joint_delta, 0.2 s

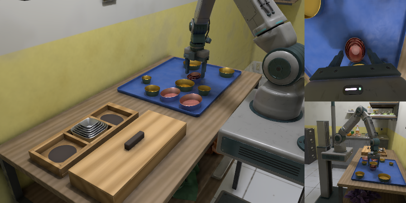R joints 10 38 -24 112 26 36 44, 472 -231 48, 0 0 -100, -100 8 0, 76. Torso joints 524. Base. Camera -45 866 540, 50 -72 -48, -82 -57 0

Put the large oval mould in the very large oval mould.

R503506505502504492497500 B500500500
